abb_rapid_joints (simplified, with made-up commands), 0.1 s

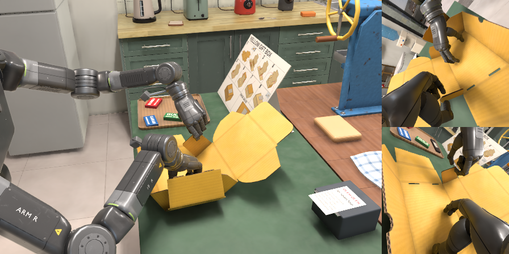R joints 43 14 -53 89 34 -68 12, 502 20 17, 1 0 -100, 76 65 1, 77, tips 15 0 124, 23 92 125, 6 92 125, -10 40 66, -21 39 60. L joints 56 32 -47 77 72 -71 -60, 581 180 82, 29 14 -95, -15 98 10, 7, tips 18 -31 106, 18 -63 108, 6 -43 74, -10 -40 66, -22 -39 60. Torso joints 346. Base. Camera 331 -808 688, 20 85 -49, 97 -25 -3
T_ROB_R: MoveAbsJ [43.3,14.2,-52.9,89.1,34.0,-67.9,12.3], v10, fine, tool0;
T_ROB_R: g_MoveTo 77.0;
T_ROB_R: Set_thumb [15.0,0.0,124.3];
T_ROB_R: Set_index [23.5,92.2,125.5];
T_ROB_R: Set_middle [6.4,91.9,125.0];
T_ROB_R: Set_ring [-9.7,40.4,66.0];
T_ROB_R: Set_little [-21.1,38.8,59.7];
T_ROB_L: MoveAbsJ [56.0,32.4,-47.0,76.6,72.1,-71.0,-59.6], v10, fine, tool0;
T_ROB_L: g_MoveTo 7.5;
T_ROB_L: Set_thumb [17.6,-30.5,106.3];
T_ROB_L: Set_index [17.7,-62.8,108.2];
T_ROB_L: Set_middle [6.3,-43.3,74.0];
T_ROB_L: Set_ring [-9.9,-40.0,66.2];
T_ROB_L: Set_little [-21.5,-38.7,59.6];
Set_torso [345.8];
Set_base [0.0,0.0,0.0];

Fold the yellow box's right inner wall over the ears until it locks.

T_ROB_R: MoveAbsJ [42.8,14.3,-53.1,88.2,33.9,-67.6,12.1], v80, fine, tool0;
T_ROB_R: g_MoveTo 81.1;
T_ROB_R: Set_thumb [14.1,-2.0,123.6];
T_ROB_R: Set_index [23.5,92.3,125.5];
T_ROB_R: Set_middle [5.4,95.7,127.0];
T_ROB_R: Set_ring [-9.8,40.5,66.0];
T_ROB_R: Set_little [-20.8,38.7,59.8];
T_ROB_L: MoveAbsJ [55.3,32.1,-47.2,75.9,71.8,-70.0,-60.3], v100, fine, tool0;
T_ROB_L: g_MoveTo 3.4;
T_ROB_L: Set_thumb [17.6,-31.4,106.2];
T_ROB_L: Set_index [18.7,-56.8,108.2];
T_ROB_L: Set_middle [5.8,-43.0,73.9];
T_ROB_L: Set_ring [-10.0,-39.9,65.4];
T_ROB_L: Set_little [-21.3,-38.7,59.7];
Set_base [-0.2,-0.1,0.0];
